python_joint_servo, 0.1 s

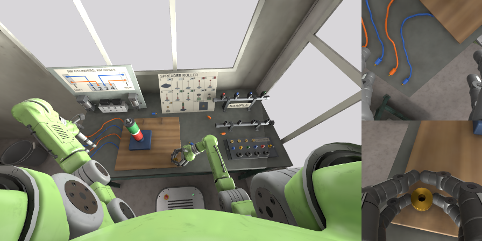R joints -4 -24 34 65 87 -106 18, 324 22 40, -16 79 -59, 98 19 0, 0, tips 19 -9 143, 18 5 142, -18 20 146, -18 -21 146. L joints 42 -13 78 49 123 149 120, 407 472 242, 4 -5 -100, -75 -66 0, 126, tips 18 74 147, 18 -74 147, -18 -74 147, -18 74 147. Torso joints 824. Base. Camera 101 -3 856, 53 -4 -85, -7 -100 0
right.servo_j([-0.067, -0.422, 0.600, 1.143, 1.521, -1.849, 0.309])
right.gripper.move(0.000)
right.move_thumb(0.019, -0.009, 0.143)
right.move_index(0.018, 0.005, 0.142)
right.move_middle(-0.018, 0.020, 0.146)
right.move_ring(-0.018, -0.021, 0.146)
left.servo_j([0.736, -0.225, 1.355, 0.847, 2.145, 2.601, 2.086])
left.gripper.move(0.126)
left.move_thumb(0.018, 0.074, 0.147)
left.move_index(0.018, -0.074, 0.147)
left.move_middle(-0.018, -0.074, 0.147)
left.move_ring(-0.018, 0.074, 0.147)
torso.move(0.824)
base.move(0.000, 0.000, 0.000)

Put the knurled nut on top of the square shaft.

right.servo_j([-0.070, -0.427, 0.605, 1.148, 1.522, -1.850, 0.316])
right.gripper.move(0.021)
right.move_thumb(0.019, -0.018, 0.147)
right.move_index(0.018, 0.019, 0.147)
right.move_middle(-0.018, 0.018, 0.146)
right.move_ring(-0.018, -0.018, 0.146)
